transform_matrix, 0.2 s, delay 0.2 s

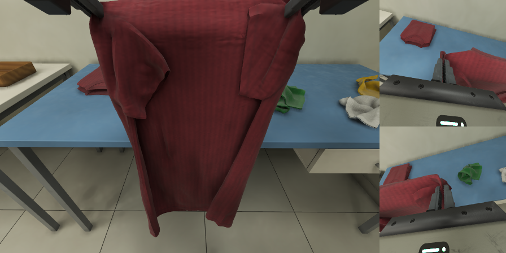R 472 -177 1156, 88 -1 -48, -1 -100 0, 8. L 476 163 1155, 88 -2 -48, -3 -100 0, 4. Base. Head 0 38. Camera 127 0 1177, 79 0 -62, 0 -100 0
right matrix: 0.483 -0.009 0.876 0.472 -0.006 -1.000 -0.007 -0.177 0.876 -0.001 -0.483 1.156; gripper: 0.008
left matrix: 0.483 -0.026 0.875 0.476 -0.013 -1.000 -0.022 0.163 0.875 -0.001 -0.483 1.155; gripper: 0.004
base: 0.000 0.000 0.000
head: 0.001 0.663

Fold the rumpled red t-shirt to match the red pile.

right matrix: 0.504 -0.019 0.863 0.519 -0.008 -1.000 -0.017 -0.179 0.863 0.002 -0.504 1.122; gripper: 0.005
left matrix: 0.509 -0.017 0.861 0.525 -0.016 -1.000 -0.011 0.165 0.861 -0.008 -0.509 1.122; gripper: 0.000
head: 0.001 0.665
